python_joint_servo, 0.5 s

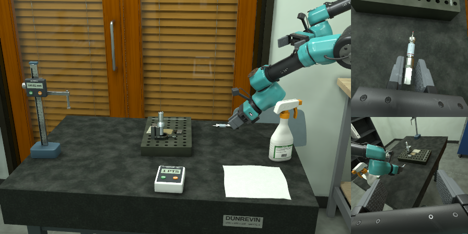R joints 19 5 108 78 48 64, 549 -334 1194, 76 62 -20, 63 -78 -2, 94. L joints -22 53 81 97 -32 86, 749 -26 938, 72 4 -69, 6 -100 0, 23. Camera 671 1413 1538, 20 -91 -38, -98 -21 0
right.servo_j([0.333, 0.091, 1.878, 1.358, 0.842, 1.116])
right.gripper.move(0.094)
left.servo_j([-0.384, 0.920, 1.419, 1.692, -0.558, 1.504])
left.gripper.move(0.023)

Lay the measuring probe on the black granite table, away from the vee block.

left.servo_j([-0.546, 0.920, 1.570, 1.626, -0.655, 1.751])
left.gripper.move(0.000)
